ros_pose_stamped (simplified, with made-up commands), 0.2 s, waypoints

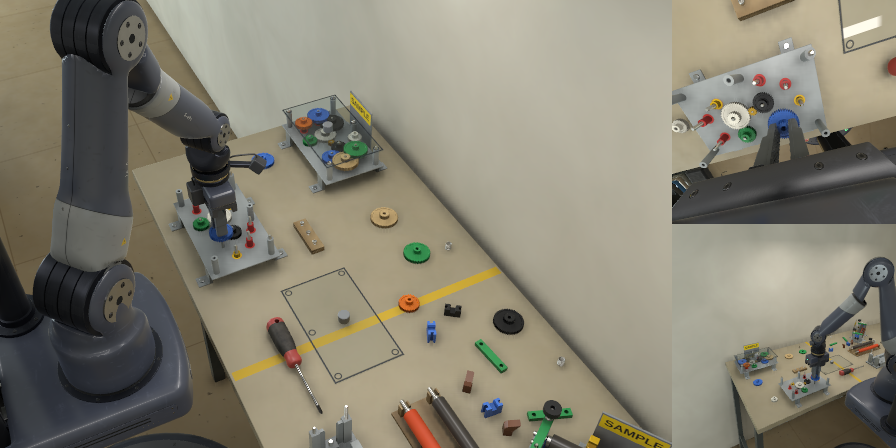R 318 217 913, -1 -1 -100, 1 -100 1, 15. Base. Camera 78 -800 1907, 31 65 -70, 90 -43 -1
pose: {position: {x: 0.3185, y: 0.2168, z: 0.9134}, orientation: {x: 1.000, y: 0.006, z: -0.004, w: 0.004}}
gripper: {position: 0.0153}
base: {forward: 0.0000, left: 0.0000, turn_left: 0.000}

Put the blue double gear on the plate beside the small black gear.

pose: {position: {x: 0.3183, y: 0.2175, z: 0.9041}, orientation: {x: 1.000, y: 0.006, z: -0.004, w: 0.003}}
gripper: {position: 0.0000}
base: {forward: 0.0000, left: 0.0002, turn_left: 0.000}
